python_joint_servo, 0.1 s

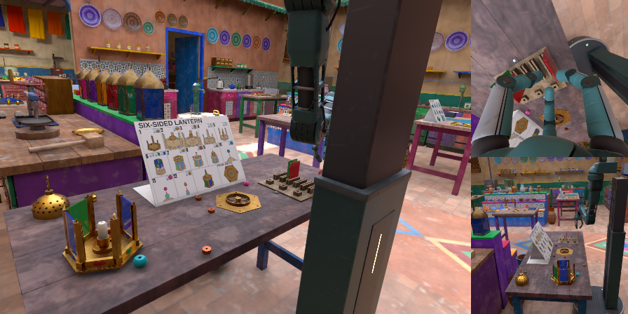R joints 75 12 99 11 -72 163, 207 -409 154, 0 0 -100, -52 85 0, 27, tips 0 -22 152, 19 11 153, -19 11 152. Torso joints 799. Base. Camera -350 598 466, 70 -65 -29, -66 -75 6
arm.servo_j([1.316, 0.202, 1.728, 0.195, -1.258, 2.851])
arm.gripper.move(0.027)
arm.move_thumb(0.000, -0.022, 0.152)
arm.move_index(0.019, 0.011, 0.153)
arm.move_middle(-0.019, 0.011, 0.152)
torso.move(0.799)
base.move(0.000, 0.000, 0.000)

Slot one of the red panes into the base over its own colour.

arm.servo_j([1.311, 0.195, 1.706, 0.188, -1.228, 2.858])
arm.move_index(0.020, 0.011, 0.152)
